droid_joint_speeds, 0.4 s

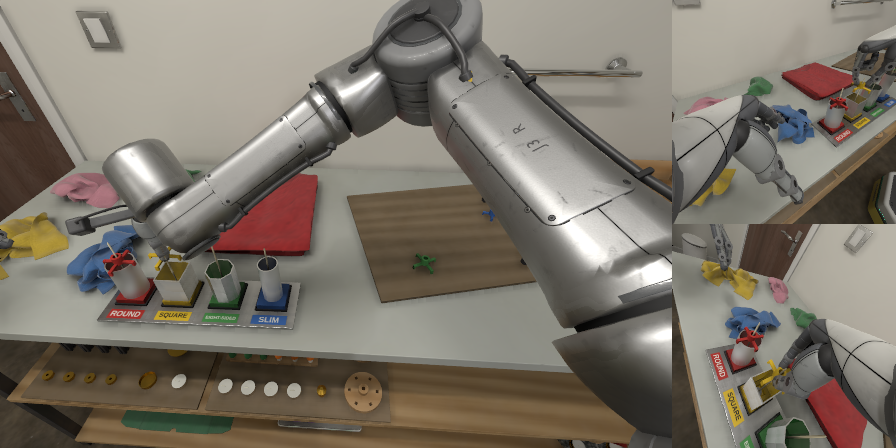R joints 109 24 -101 105 56 -55 104, 606 180 140, 2 8 -100, 94 34 5, 4, tips 16 36 134, 17 65 135, 7 48 70, -11 46 61. L joints 42 64 -7 71 103 -92 -14, 640 490 146, -26 -43 -87, -85 53 0, 104, tips 9 10 133, 25 -112 135, 7 -113 135, -11 -113 131. Torso joints 628. Base. Head -15 40. Camera 138 -19 537, 74 -20 -64, -26 -97 0

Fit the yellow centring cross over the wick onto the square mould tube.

[-0.13, -0.05, -0.06, -0.03, -0.18, 0.04, 0.03, 0.99, 0.000, 0.000, 0.000, 0.000, 0.000, 0.000, 0.000, 0.000, 0.000, 0.000, 0.000, 0.000, 0.00, 0.00, 0.00, 0.00, 0.00, 0.00, 0.00, 0.00, 0.000, 0.000, 0.000, 0.000, 0.000, 0.000, 0.000, 0.000, 0.000, 0.000, 0.000, 0.000, 0.000, 0.000, 0.000, 0.000, 0.00, 0.00]
